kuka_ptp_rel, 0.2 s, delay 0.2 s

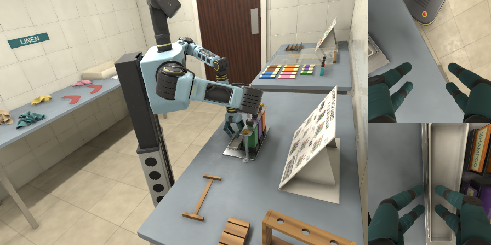R joints 70 7 -107 98 -114 75 -52, 322 49 31, 2 0 -100, 86 -51 1, 16, tips 19 -16 131, 19 16 131, -19 17 131, -19 -17 131. L joints 101 84 -125 138 72 -73 -3, 311 285 121, 0 0 -100, -52 85 0, 57, tips 19 37 131, 19 -36 131, -19 -37 131, -19 37 131. Torso joints 756. Base. Camera 153 -1004 686, -7 89 -46, 99 -1 -17

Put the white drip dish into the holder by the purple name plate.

R: PTP_REL {A1 1.87, A2 2.18, A3 1.05, A4 5.74, A5 0.83, A6 2.21, A7 2.52}
R: GRIP(30.4)
R: SET_thumb({thumb_x 0.0, thumb_y -8.5, thumb_z 0.4})
R: SET_index({index_x 0.0, index_y 8.0, index_z 0.2})
R: SET_middle({middle_x 0.0, middle_y 8.1, middle_z 0.3})
R: SET_ring({ring_x 0.0, ring_y -8.7, ring_z 0.1})
